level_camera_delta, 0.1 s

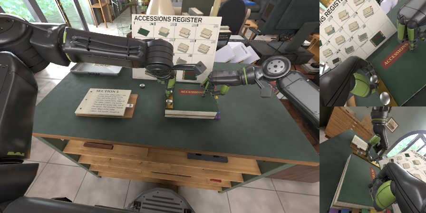R 186 362 380, -33 94 11, -89 -35 30, 0, tips 21 44 80, 17 50 125, 6 44 75, -10 40 66, -20 34 61. L 38 349 386, 1 100 -1, -23 -1 -97, 16, tips 14 -33 124, 24 -65 126, 5 -64 124, -10 -40 58, -21 -40 53. Base. Head 7 49. Camera 430, 0 75 66, 100 0 0

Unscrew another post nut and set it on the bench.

R501512499499500498500t500500500i500498500m500499499r500500500l500500500 L502500503501443501485t503482493i498509498m500505498r500499498l500499499 B500500500
